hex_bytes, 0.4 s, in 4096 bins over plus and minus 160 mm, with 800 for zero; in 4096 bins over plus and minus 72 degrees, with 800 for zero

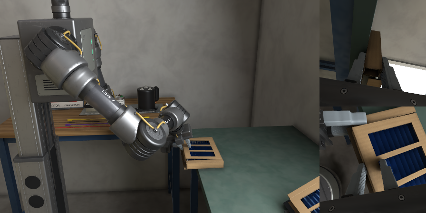R 101 561 1128, 33 83 45, 94 -30 -14, 28. L 112 588 1227, 98 -1 -19, -1 -100 0, 29. Base. Camera 602, -1 31 95, 100 2 0

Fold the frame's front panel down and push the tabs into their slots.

7E07F283C800800800C5F800800800800800800FFF800800800
